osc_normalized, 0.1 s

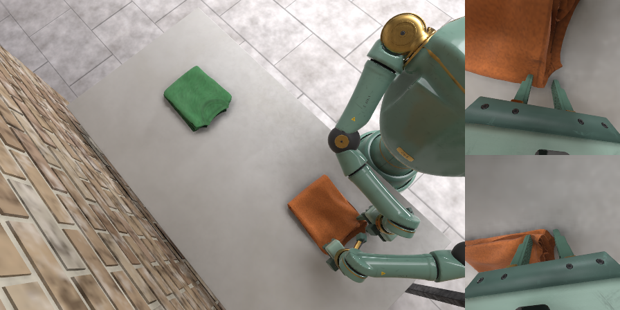R 368 85 818, 8 -17 -98, 8 98 -16, 43. L 530 71 818, -3 -19 -98, 8 98 -19, 38. Base. Camera 728 -108 1979, -15 -26 -95, -74 67 -6

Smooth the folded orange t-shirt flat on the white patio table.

[-0.001, -0.007, -0.001, -0.001, 0.002, 0.003, 0.35, -0.002, -0.007, -0.001, 0.000, 0.000, 0.000, 0.38, 0.000, 0.000, 0.000]
